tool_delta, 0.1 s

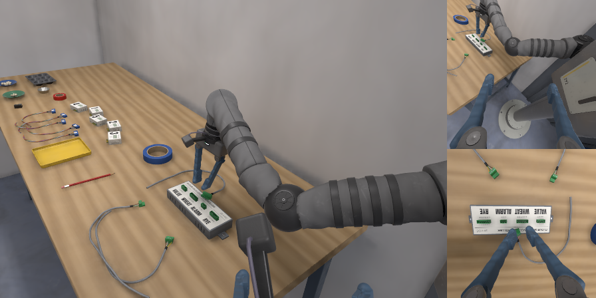R -33 587 796, -19 98 -4, -75 -12 66, 21. L 108 330 239, 36 53 76, 93 -24 -28, 124. Camera 680, 3 51 86, 100 -6 0

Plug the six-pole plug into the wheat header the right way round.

R477493497492522493500 L500500500
